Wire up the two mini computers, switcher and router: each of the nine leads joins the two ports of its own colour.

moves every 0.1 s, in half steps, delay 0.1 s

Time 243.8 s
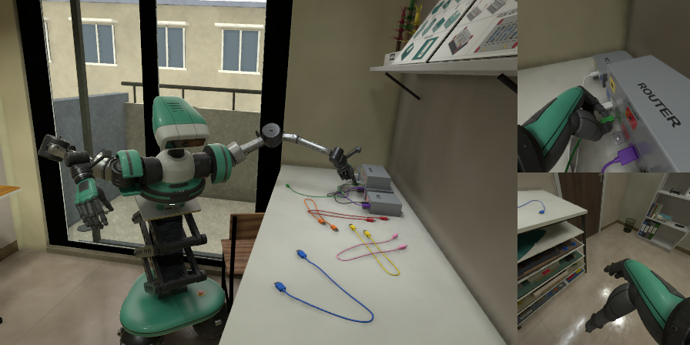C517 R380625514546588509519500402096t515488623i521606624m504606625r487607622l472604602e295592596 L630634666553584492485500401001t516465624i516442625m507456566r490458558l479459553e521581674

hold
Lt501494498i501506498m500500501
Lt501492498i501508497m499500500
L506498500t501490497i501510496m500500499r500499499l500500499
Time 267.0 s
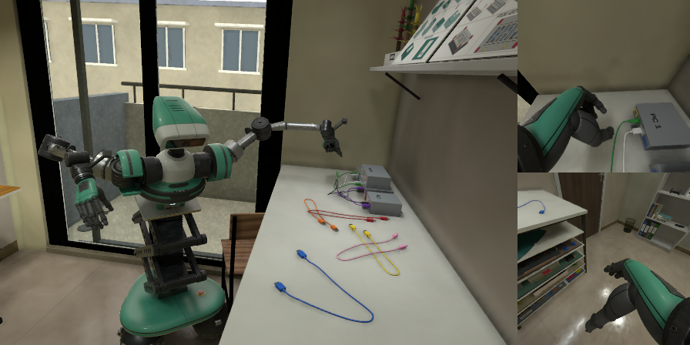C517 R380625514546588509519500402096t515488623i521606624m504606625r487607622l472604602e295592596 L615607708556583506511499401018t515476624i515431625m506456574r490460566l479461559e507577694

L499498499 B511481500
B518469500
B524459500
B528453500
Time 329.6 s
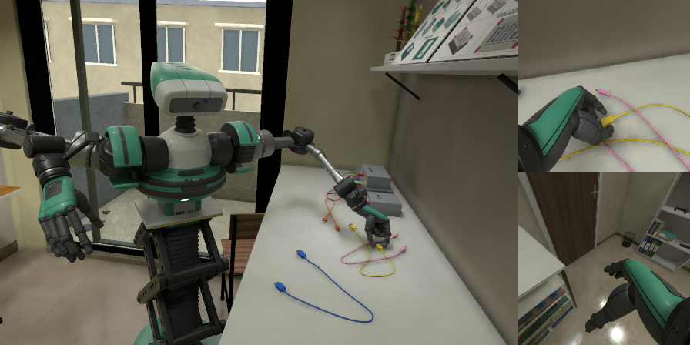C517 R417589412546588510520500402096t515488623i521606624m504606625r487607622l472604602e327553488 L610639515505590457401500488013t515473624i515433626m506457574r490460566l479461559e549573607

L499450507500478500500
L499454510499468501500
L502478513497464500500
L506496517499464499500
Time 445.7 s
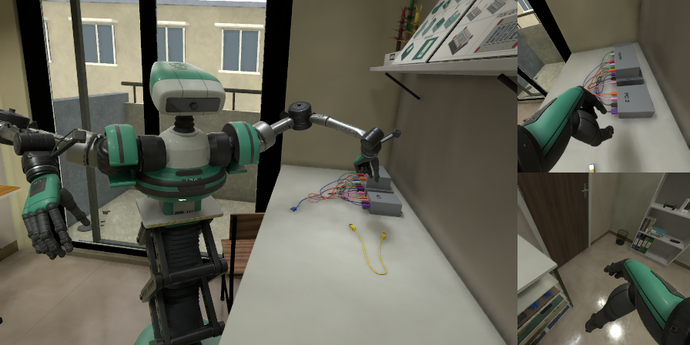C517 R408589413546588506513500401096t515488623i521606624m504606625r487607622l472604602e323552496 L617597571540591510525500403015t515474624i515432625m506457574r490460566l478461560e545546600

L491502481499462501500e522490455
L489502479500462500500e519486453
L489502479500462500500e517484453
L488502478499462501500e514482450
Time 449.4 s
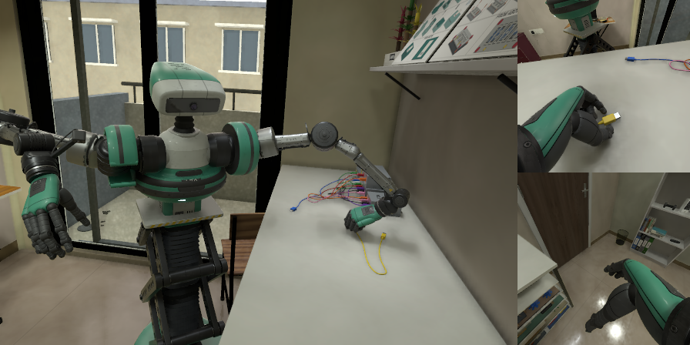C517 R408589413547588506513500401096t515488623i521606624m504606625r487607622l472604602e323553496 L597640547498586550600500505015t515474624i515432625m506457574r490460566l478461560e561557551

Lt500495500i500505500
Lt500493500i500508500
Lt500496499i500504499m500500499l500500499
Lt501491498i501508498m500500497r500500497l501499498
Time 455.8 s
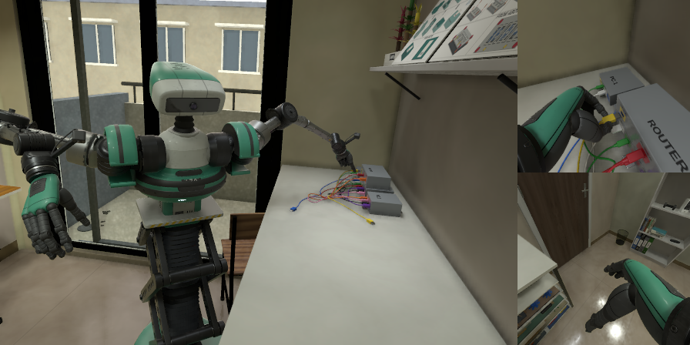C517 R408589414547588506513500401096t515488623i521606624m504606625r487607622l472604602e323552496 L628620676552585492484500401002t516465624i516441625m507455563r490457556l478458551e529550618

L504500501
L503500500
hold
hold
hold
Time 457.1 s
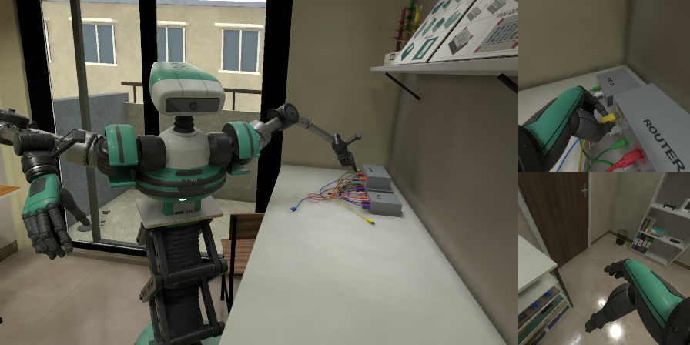C517 R408589413547588506513500401096t515488623i521606624m504606625r487607622l472604602e323552496 L630620676552585493481504402002t517465624i516441625m507455563r490457556l478458551e530551617

L504494504493500502500
L503498506487500502500
L502502504490500502500
L503504500
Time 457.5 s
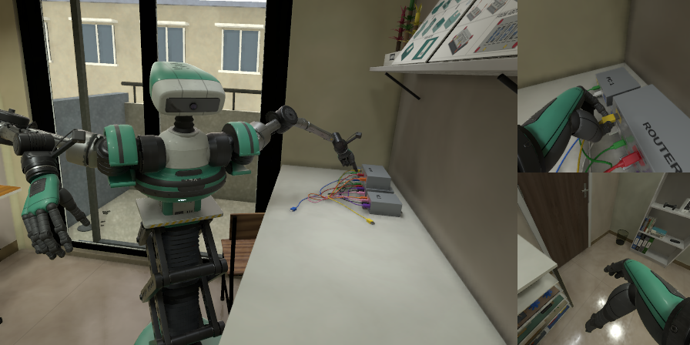C517 R408589414547588506513500401096t515488623i521606624m504606625r487607622l472604602e323552496 L630619677551585488482498402002t516465624i516441625m507455563r490457556l478458551e529553619

L504504496503500500500
L503502494507500498500
L504500496
hold
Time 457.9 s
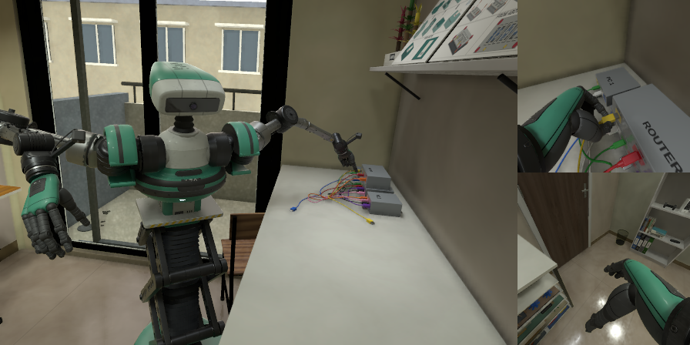C517 R408589413547588506513500401096t515488623i521606624m504606625r487607622l472604602e323552496 L630620676552585491482500402002t516465624i516441625m507455563r490457556l478458551e530553618

hold
hold
L507500498t502482494i503519493
L510502495500498500500t504474489i505526488
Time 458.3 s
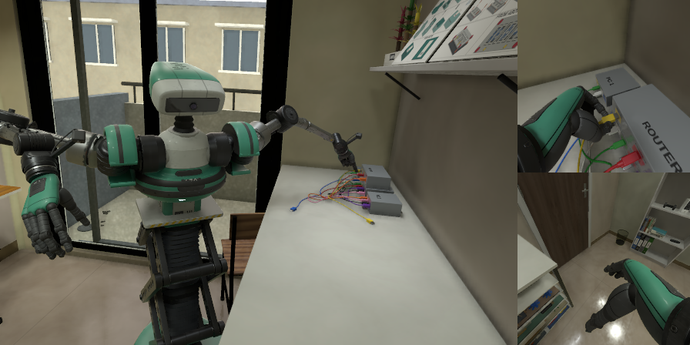C517 R408589414547588506513500401096t515488623i521606624m504606625r487607622l472604602e323552496 L630619676552585491482500402002t516465624i516441625m507455563r490457556l478458551e530553618

L511504494500496500500t504473488i505528486
L511504491500494500500t505472488
L514506488500492500500i506528486
L515508487500492500500
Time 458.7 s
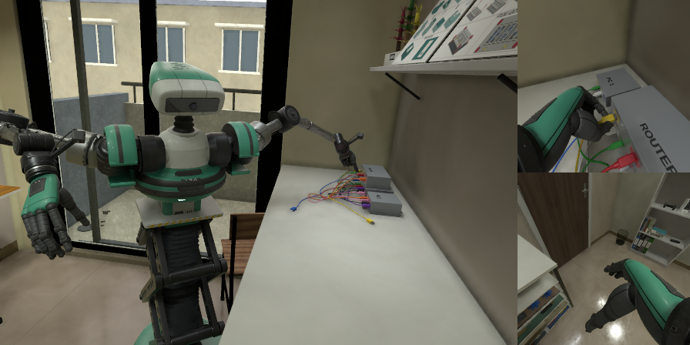C517 R408589414547588506513500401096t515488623i521606624m504606625r487607622l472604602e323552496 L631619676552585493486500401001t515464623i516441625m507455562r490457556l478458551e532553617

L518508484500492500500
L522510482499494499500
L522512482
L523514484499500499500t505473487
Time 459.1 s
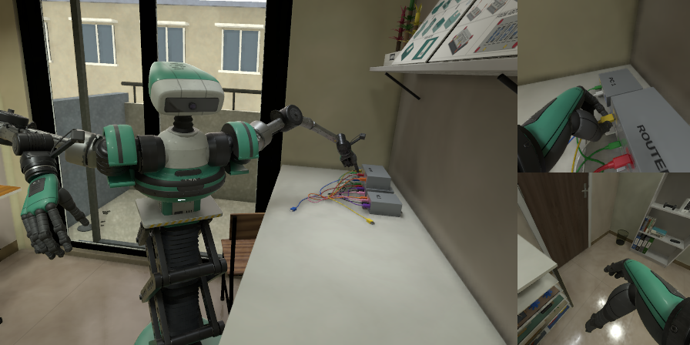C517 R407589414547588506513500401096t515488623i521606624m504606625r487607622l472604602e323552495 L632619675552585496492501400000t514463623i516440625m507455562r490457556l478458551e535552614

L522514488
L522512488
hold
L519512485
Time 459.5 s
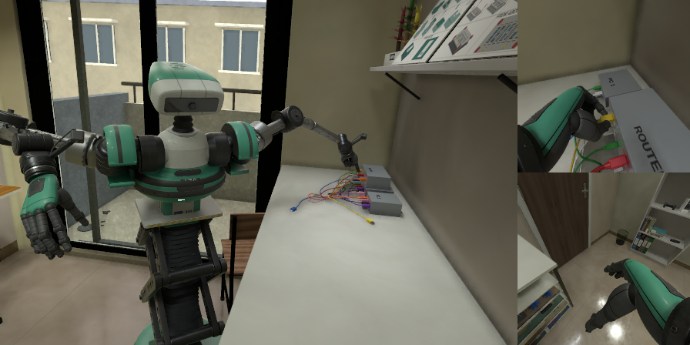C517 R407589414547588506513500401096t515488623i521606624m504606625r487607622l472604602e323552495 L633619675552585497493501400000t512461622i515439625m507455562r490457556l478458551e536552614

L519512485
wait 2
L518510487
L518508489
L518508487
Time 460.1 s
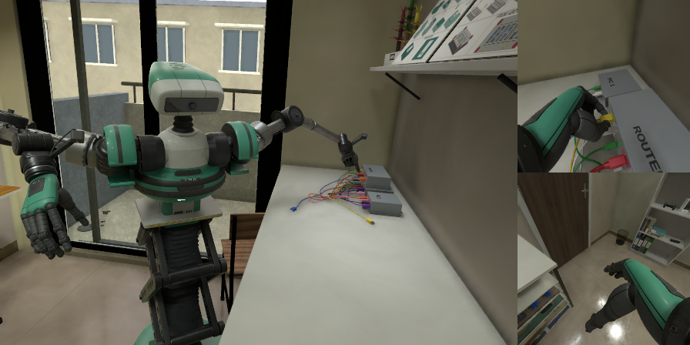C517 R407589414547588506513500401096t515488623i521606624m504606625r487607622l472604602e323552496 L634619675552585497493501400000t512461622i515438625m507455562r490457556l478458551e536552613

L516510482
L516512482t507476489
L516514485
L518514487
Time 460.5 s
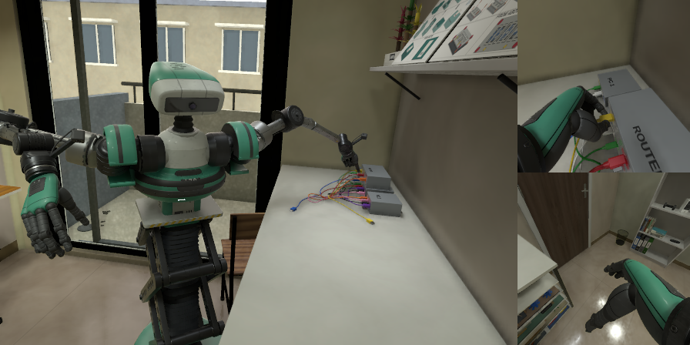C517 R407589414547588506513500401096t515488623i521606624m504606625r487607622l472604602e323552496 L634619675552585497493501400000t511460622i515438625m507455562r490457556l478458551e536552613

L517512488
hold
hold
L510506495497506500500t504488496i503517495
L501502501499508501500t501500500i500501500
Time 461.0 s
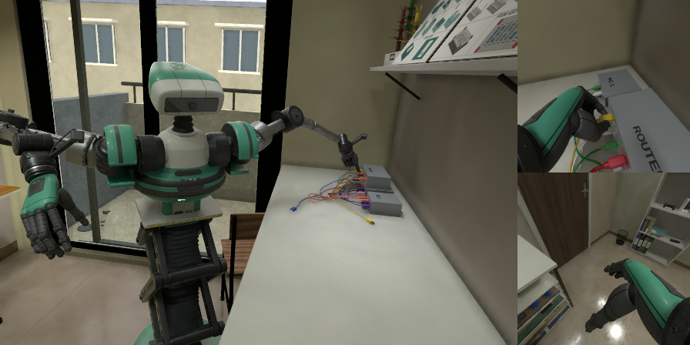C517 R407589414547588506513500401096t515488623i521606624m504606625r487607622l472604602e323552496 L634619675552585497493501400000t511460622i515438625m507455562r490457556l478458551e536552613

L501500501500510500500t500501500i500499500
L501500501501512499500i500499500
L500500500500510500500t500501500i500499500
L497498500500506500500
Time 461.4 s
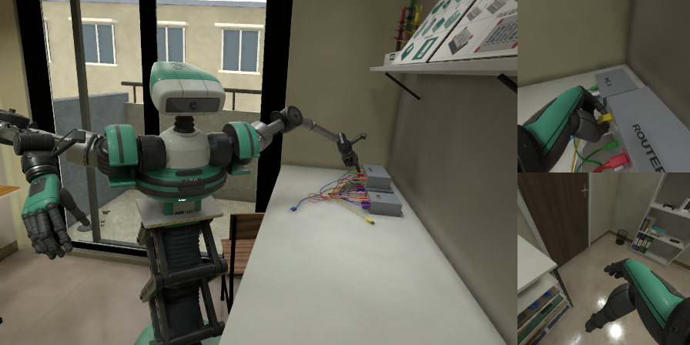C517 R408589414546588506513500401096t515488623i521606624m504606625r487607622l472604602e323552496 L634619675552585493486501401002t511462622i515435626m507455562r490457556l478458551e534553615

L496486502500504500500t500501499i500500499
L490470502500504500500i500500499
L470444500e457462514
L454424493500504500500t501504501i500501500m500501505r500501502l500501503e440442512
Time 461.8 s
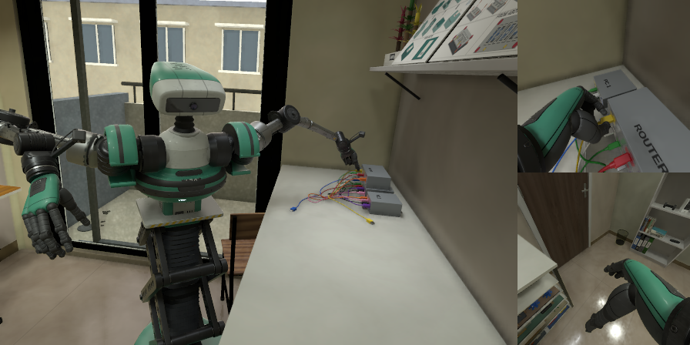C517 R408589414546588506513500401096t515488623i521606624m504606625r487607622l472604602e323552496 L633616675551585491482501402003t512464622i515435625m507455562r490457556l478458551e531552617

L459426476499510501500t502505502m500501506r500502506
L478444456500520506500t503510502i500497500r500501504l501503504
L497468451502528507500t502509502i500495500r500501502l501501504
L507484454503534508500t501507501m500500502r500502504l501501504
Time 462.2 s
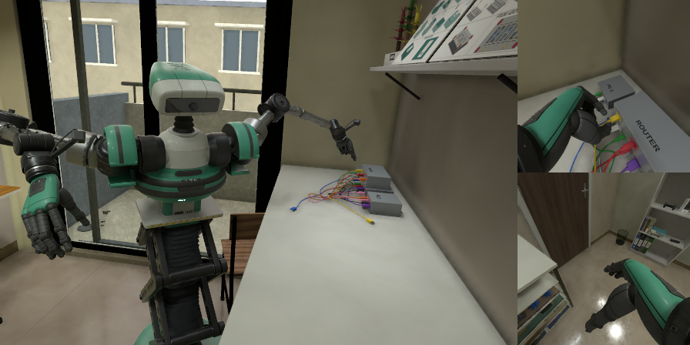C517 R408589414547588506513500401096t515488623i521606624m504606625r487607622l472604602e323553496 L625602670549586488475501403009t513469623i515434625m507457568r490459560l478460555e520541619

L508492459502536510500m500500502l500499503
L508494459503536508500m500500502l500500502
L507494457505536507500m500500502r500500502
L507494457505538507500m500500502
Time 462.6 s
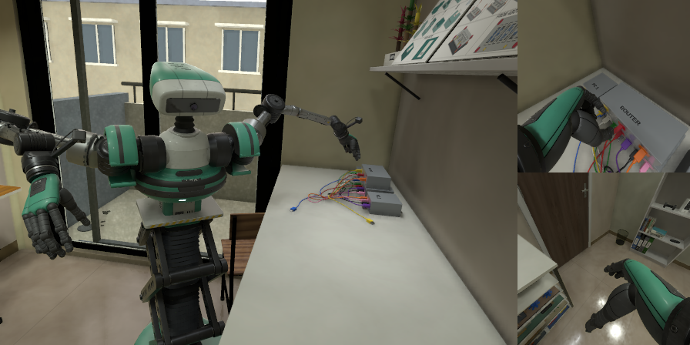C517 R408589414546588506513500401096t515488623i521606624m504606625r487607622l472604602e323553496 L626600660539589478451500413018t514476624i515430625m507457570r490461564l478461559e516543622

L507494457505538507500m500500502r500499501
L507496454505536507500m500500502r500499501
L507496452504536504500t501500500m500500502
L505494450504536504500
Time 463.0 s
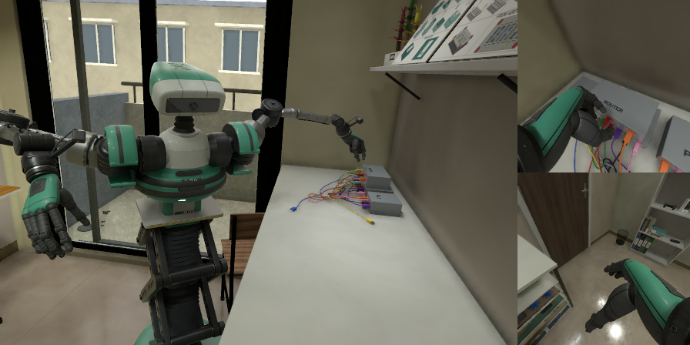C517 R408589414547588506513500401096t515488623i521606624m504606625r487607622l472604602e323553496 L627599650527592472429500430018t514476624i515430625m507457573r490460566l478461559e515548624

L502494445504538504500
L500494438506538503500
L497490427503538500500
L493488417500536500500
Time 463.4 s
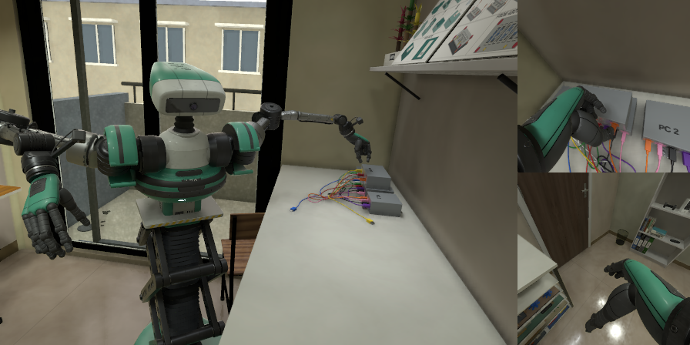C517 R408589414547588506513500401096t515488623i521606624m504606625r487607622l472604602e323553496 L627598638516594470412500452018t515476624i515430625m507457574r490460566l478461559e515552626

L488486407500536500500
L486486400500536500500
L485486399499534501500e500516506
L485484399499532501500e505528507
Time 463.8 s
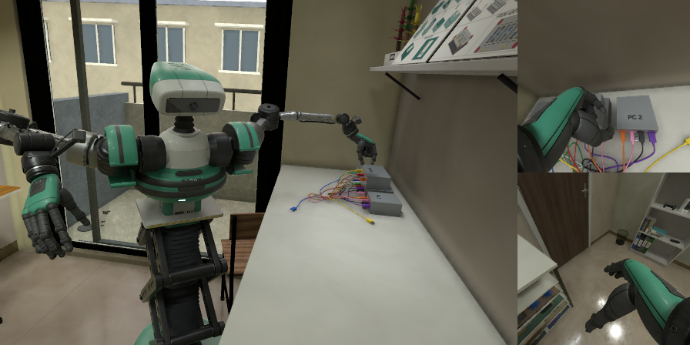C517 R408589414546588506513500401096t515488623i521606624m504606625r487607622l472604602e323553496 L625595618508594467403500478018t515476624i515430625m507457574r490460566l478461559e513552626

L486484400497530500500e510536507
L483486400497528500500e511526502
L482486399499526501500e514510497
L482486399499524501500
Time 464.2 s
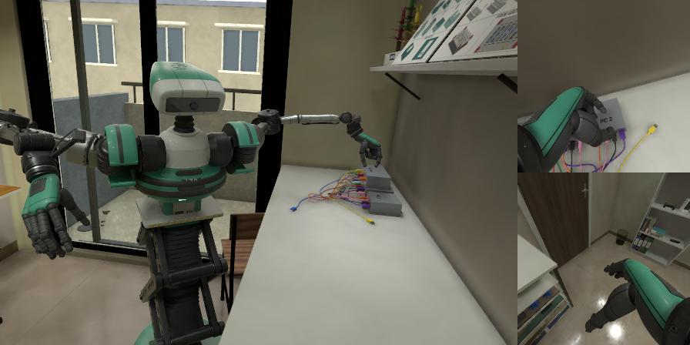C517 R408589414546588506513500401096t515488623i521606624m504606625r487607622l472604602e323552496 L621592596500594466400500500018t515476624i515430625m507457574r490460566l478461559e515558628

L483486397497522500500
L482486399497522500500
L481486400497522500500
L481486400497520500500
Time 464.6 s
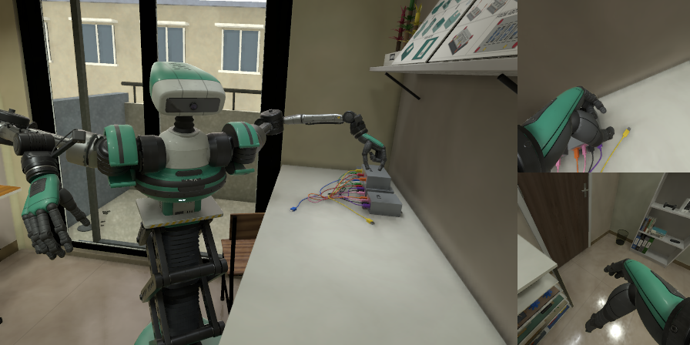C517 R408589413547588506513500401096t515488623i521606624m504606625r487607622l472604602e323552496 L617589574494594465402500517018t515476624i515430625m507457574r490460566l478461559e519558626

L479488399499518501500
L479488399497518500500
L478486400497516500500
L478486400497516500500
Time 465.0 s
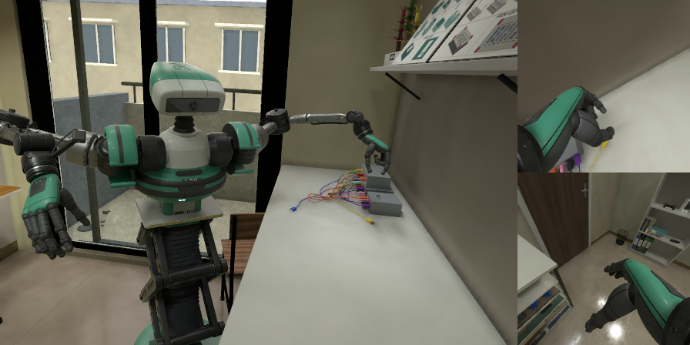C517 R408589413546588506513500401096t515488623i521606624m504606625r487607622l472604602e323552496 L612586552488593466405500531018t515476624i515430625m507457574r490460566l478461559e525556622

L476488399496514502500
L476486399496514502500e547510470
L475486400496512502500
L475486400496512502500
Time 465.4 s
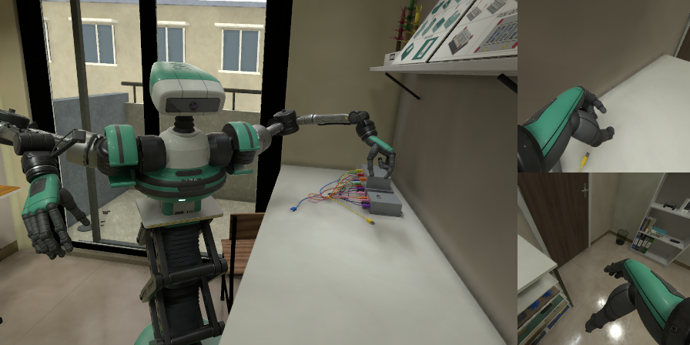C517 R408589413546588506513500401096t515488623i521606624m504606625r487607622l472604602e323552496 L607584530484592466409500542018t515476624i515430625m507457574r490460566l478461559e534556616

L475488400496512502500
L476486402496510502500
L475488403496508502500
L475488409496508502500
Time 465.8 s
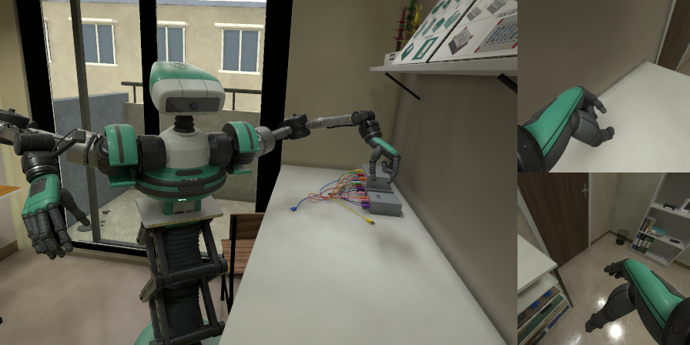C517 R408589413546588506513500401096t515488623i521606624m504606625r487607622l472604602e323552496 L602581509480591465413500549018t515476624i515430625m507457574r490460566l478461559e545559606

L485492443
hold
L499498501
hold
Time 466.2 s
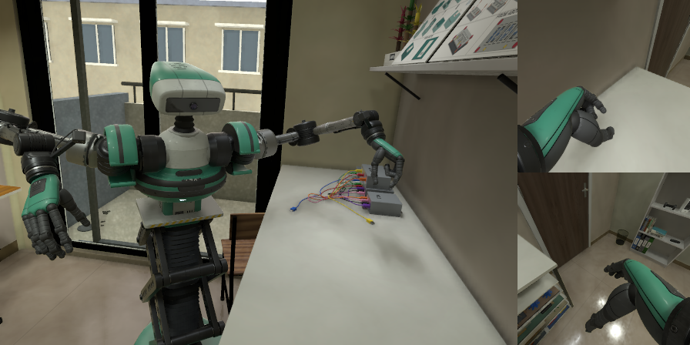C517 R408589413546588506513500401096t515488623i521606624m504606625r487607622l472604602e323552496 L598579496478591464415500552018t515476624i515430625m507457574r490460566l478461559e552563598

hold
hold
L500502497
hold
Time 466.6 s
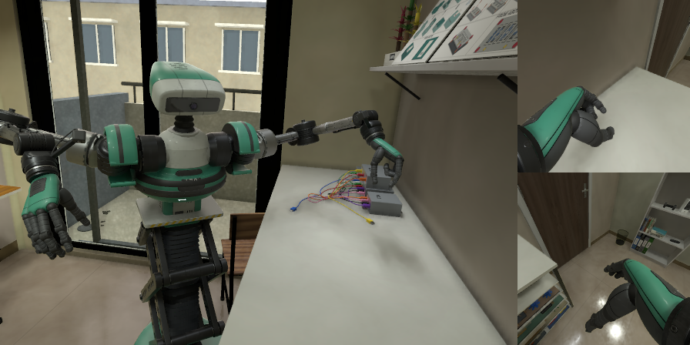C517 R408589413547588506513500401096t515488623i521606624m504606625r487607622l472604602e323552496 L598579496478591464415500552018t515476624i515430625m507457574r490460566l478461559e552563599

hold
hold
B498499500
B491496501
B480492503
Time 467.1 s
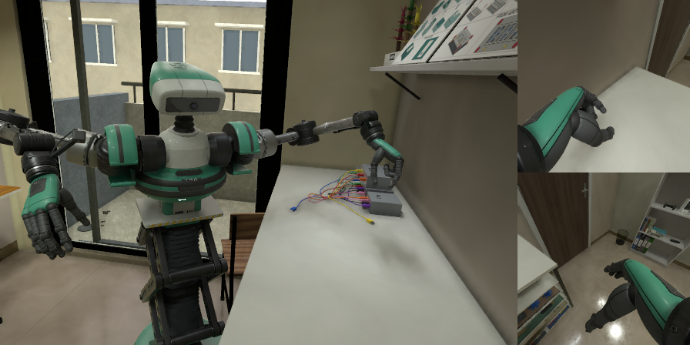C517 R408589414546588506513500401096t515488623i521606624m504606625r487607622l472604602e323552496 L598579496478591464415500552018t515476624i515430625m507457574r490460566l478461559e552563599

B469488504
B460485505
B453482506
B448480508
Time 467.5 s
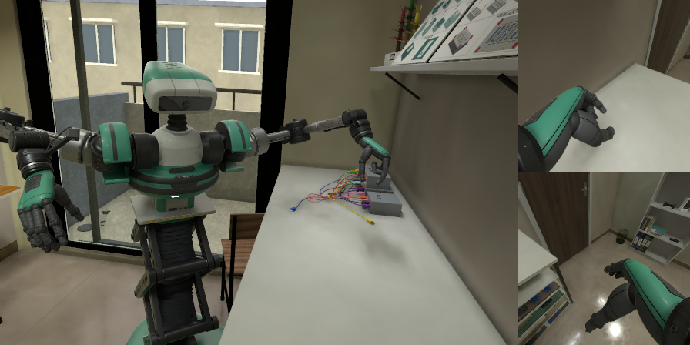C517 R400589421546588507514501401096t515488623i521606624m504606625r487607622l472604602e314552503 L589580506478591464414500552018t515476624i515430625m507457574r490460566l478461559e541563608

B444478508
B442477508
B441477508
B443478508
